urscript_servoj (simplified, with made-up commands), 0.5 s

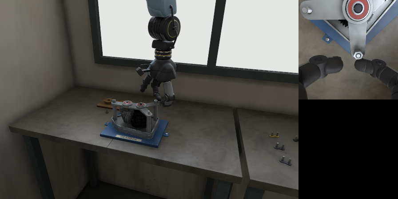R joints -25 67 -5 102 20 12 -70, 628 217 115, 0 -1 -100, 28 96 -1, 17, tips 0 -20 158, 30 124 157, 0 20 161, -30 124 157. Torso joints 837. Camera 147 -300 463, 57 70 -43, 78 -63 1
servoj([-0.4382, 1.1647, -0.0855, 1.7793, 0.3527, 0.2172, -1.2299])
rq_move(226)
set_thumb([0.000, -0.020, 0.158])
set_index([0.030, 0.124, 0.157])
set_middle([0.000, 0.020, 0.161])
set_ring([-0.030, 0.124, 0.157])
set_torso([0.837])

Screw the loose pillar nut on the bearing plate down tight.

servoj([-0.4804, 1.1673, -0.0926, 1.7692, 0.3768, 0.2260, -1.2139])
rq_move(230)
set_thumb([0.000, -0.020, 0.157])
set_middle([0.000, 0.019, 0.160])
